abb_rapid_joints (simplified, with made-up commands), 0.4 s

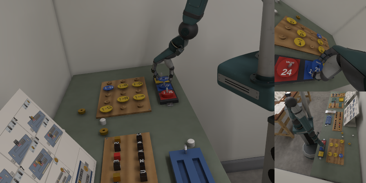R joints -38 21 139 -17 0, 390 274 62, 0 0 -100, 79 61 0, 43, tips 16 17 124, 21 76 126, 4 75 126. Torso joints 683. Base. Camera -568 743 508, 85 -30 -42, -38 -92 -11
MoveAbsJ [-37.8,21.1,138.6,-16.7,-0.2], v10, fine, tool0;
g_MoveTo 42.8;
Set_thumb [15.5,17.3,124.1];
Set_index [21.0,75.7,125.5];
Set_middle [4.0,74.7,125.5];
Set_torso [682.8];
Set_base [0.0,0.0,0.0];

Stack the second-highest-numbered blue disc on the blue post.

MoveAbsJ [-37.8,25.3,138.4,-20.7,-0.2], v60, fine, tool0;
g_MoveTo 28.3;
Set_thumb [15.5,22.8,123.6];
Set_index [21.0,71.7,125.0];
Set_middle [4.0,72.7,125.0];
